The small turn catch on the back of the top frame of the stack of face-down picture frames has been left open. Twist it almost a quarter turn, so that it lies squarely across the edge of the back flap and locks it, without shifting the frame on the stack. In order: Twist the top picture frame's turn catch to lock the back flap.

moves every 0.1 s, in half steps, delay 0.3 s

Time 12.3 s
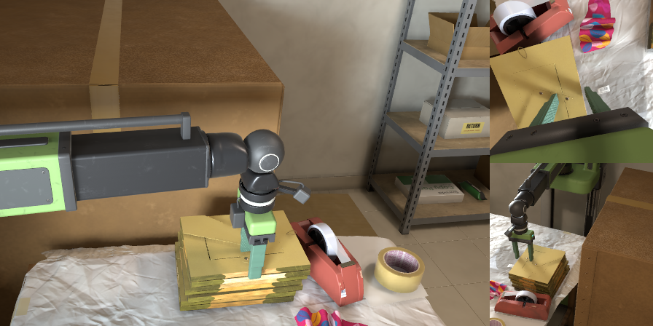C529 R515662436500599510523510403062e492595422

R498438500e498442502
R500442500e498442502
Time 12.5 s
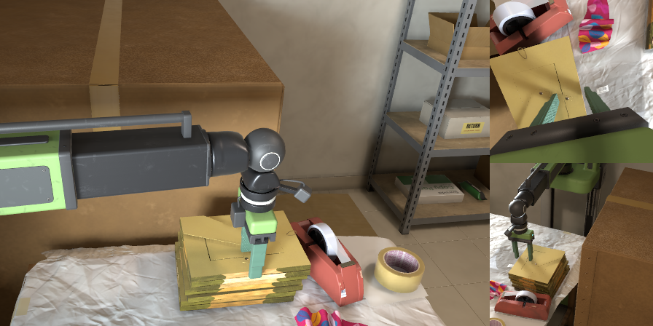C529 R516661436500600509523509403060e492595422

R500456500e498456502
hold
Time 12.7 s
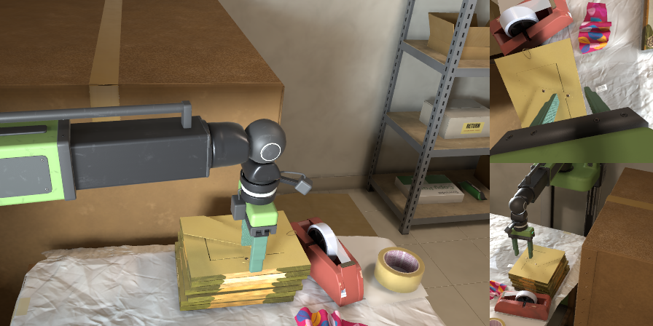C529 R516656436500600509523508403060e492591423

hold
hold
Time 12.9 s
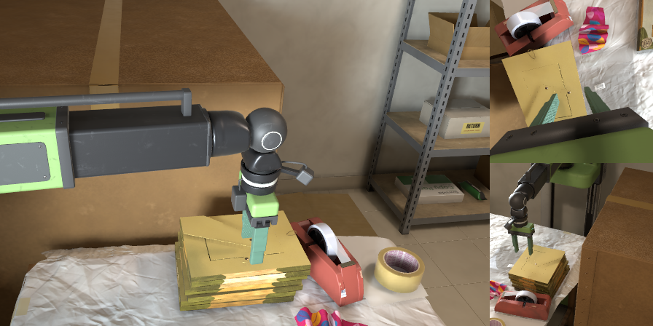C529 R515653436500600508523508403060e492586423

hold
hold
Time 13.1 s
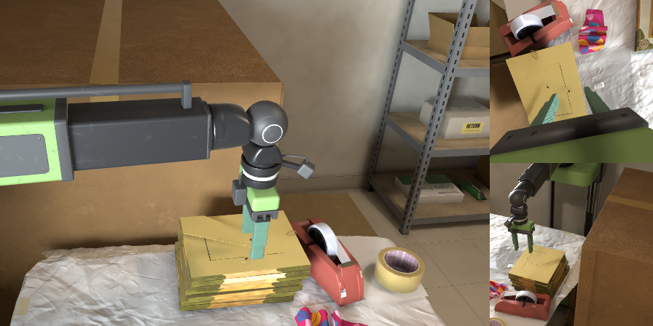C529 R515650436500600508523508403060e492583423

hold
hold
R508500497
R514500495
R514500495
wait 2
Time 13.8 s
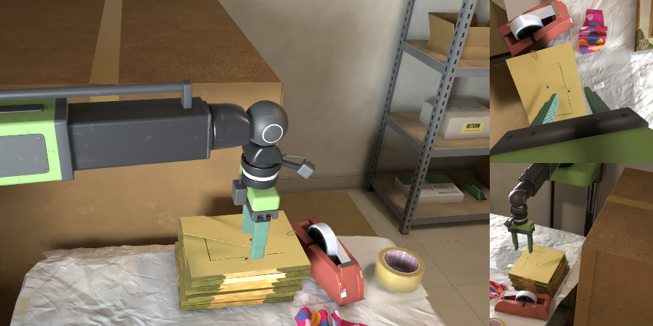C529 R516650436500600508523508403060e492583423

hold
R500502500
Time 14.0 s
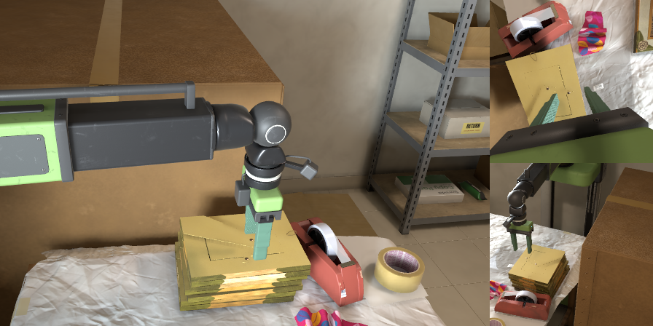C529 R517650435500600508523508403060e493583423

R500510500e498510500
R500526500e500528500
R500546500e500542502
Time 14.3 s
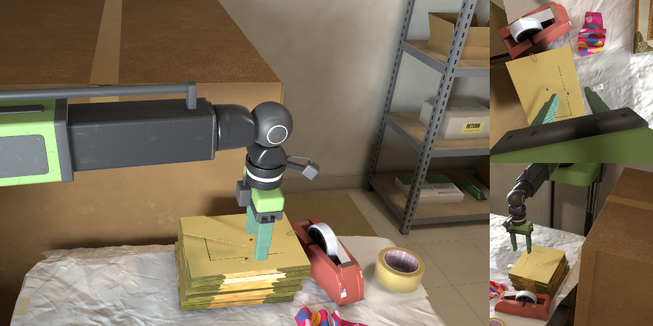C529 R517650435500600508523508403060e494583422

R500558500e500554502
R500560500e500558502
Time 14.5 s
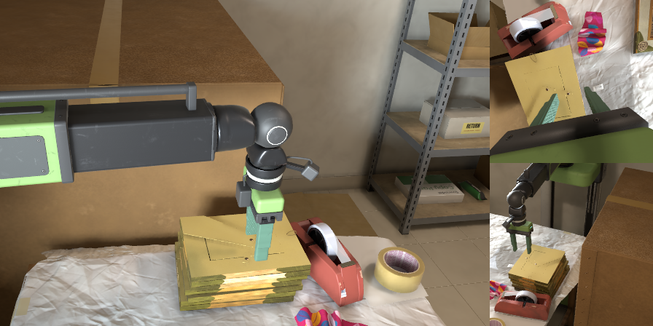C529 R517650435500600508523508403060e494583422

R500552500e500552500
R500534500e500534500
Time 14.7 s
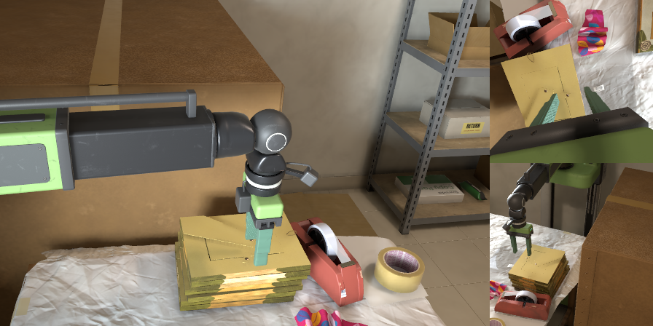C529 R517654435500600508523508403060e494586422

hold
hold
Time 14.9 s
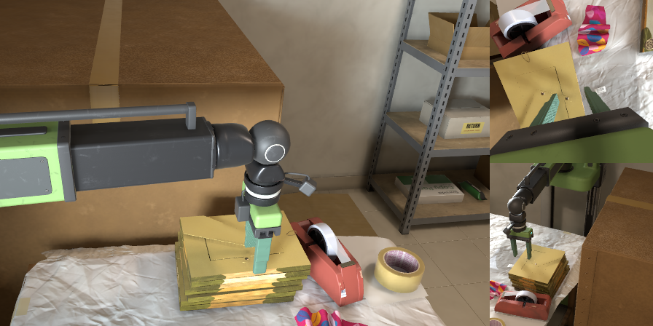C529 R517659435500600508523508403060e494591422

hold
R500502500
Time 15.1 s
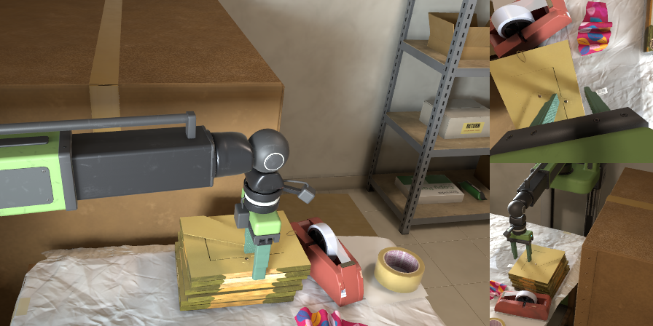C529 R517662435500600509523508403060e494595422

R498502500
R496502498
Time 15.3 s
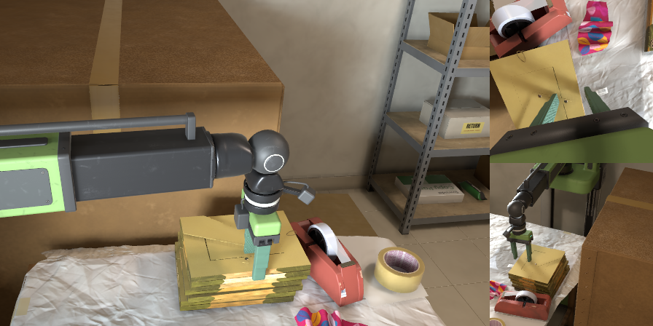C529 R517662435500600509523509403061e494595422

R494502498
hold
hold
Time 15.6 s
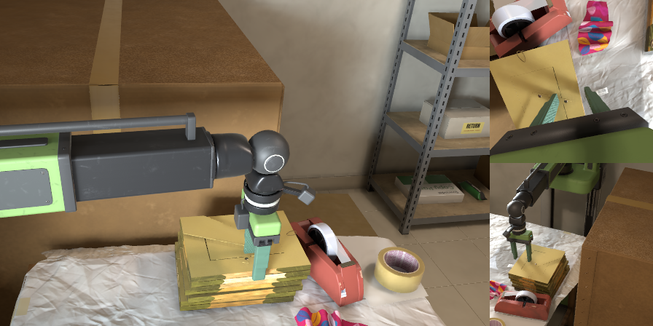C529 R517662435500600509523509403061e494595422

hold
hold
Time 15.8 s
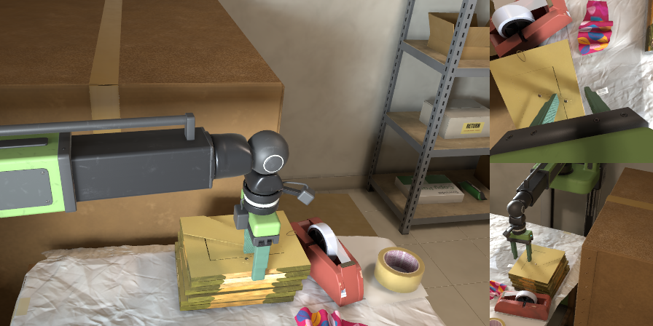C529 R517662435500600510523509403061e493595422

R498498500
R498484500e496482506
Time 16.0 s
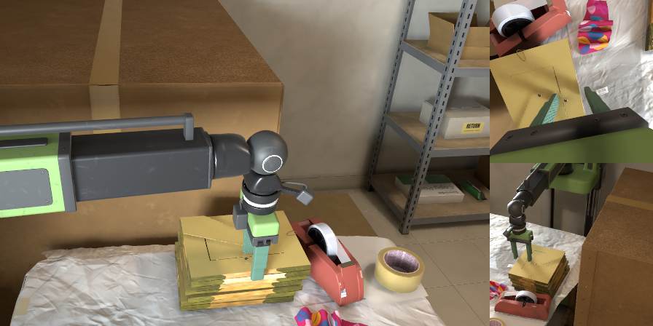C529 R517662435500600510523510403061e493595422

R498464500e496464506
R500446498e498448504
R500438498e498442502
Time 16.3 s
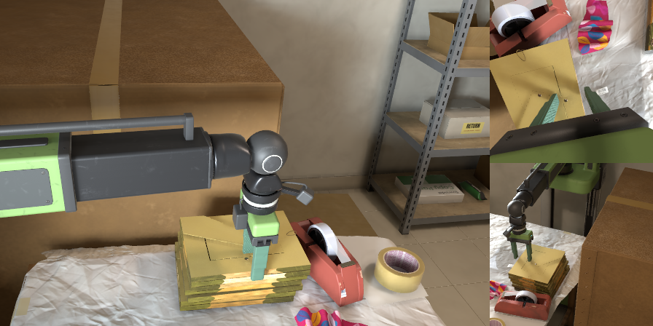C529 R517662435500600509523509403061e493595422

R500444500e500444502
R500458500e498458502
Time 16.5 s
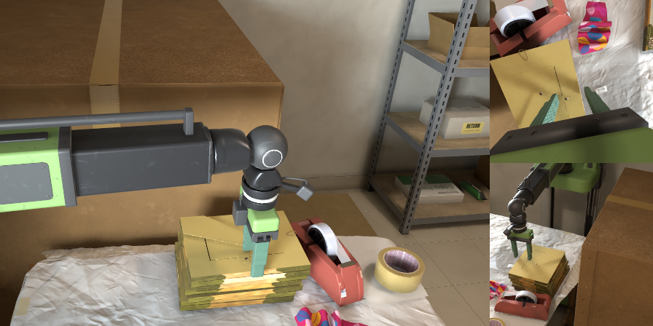C529 R516660435500600509523509403060e493593422

R500476500
hold
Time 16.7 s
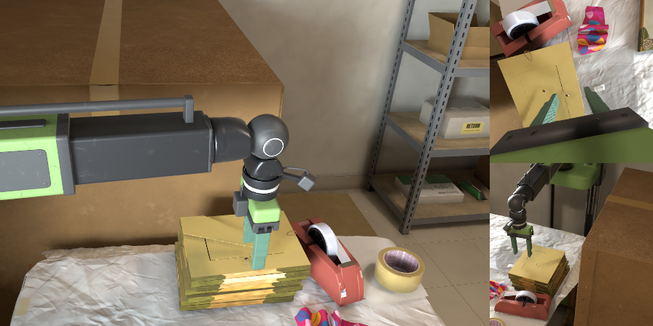C529 R516655435500600508523508403060e493588422

hold
hold
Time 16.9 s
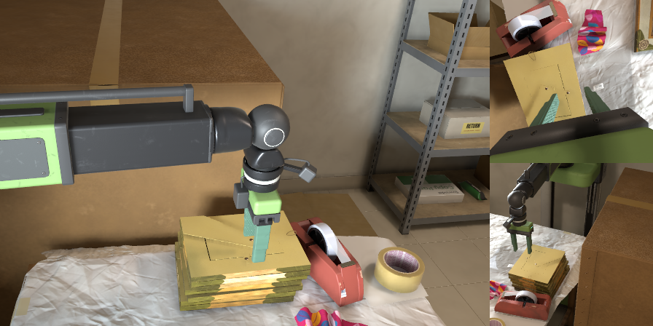C529 R516650435500600508523508403060e493584422

R498500498501500490511
R494496498504502478526
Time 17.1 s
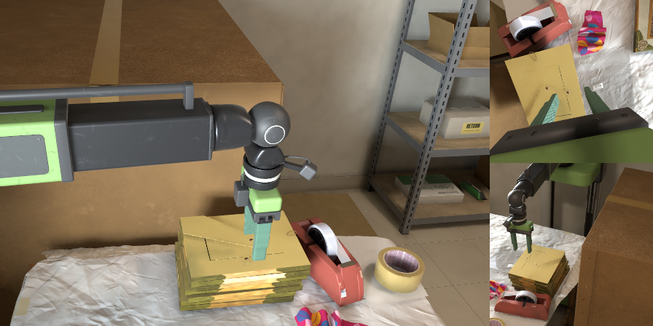C529 R516650435500600508523508403060e493583422

R490492497506502466500
R488486495507502459520
R488480495507502457500
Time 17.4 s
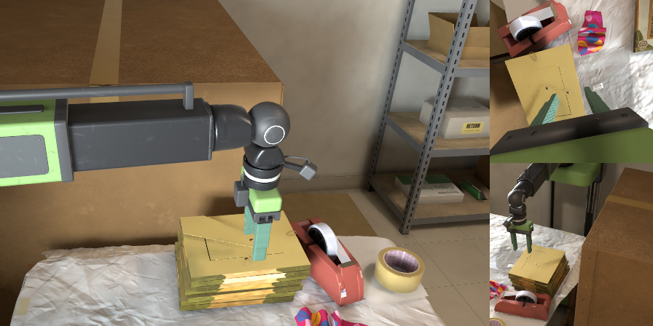C529 R516650435500600508523508403061e492583422

R488472495509502457510
R488466495509502455500
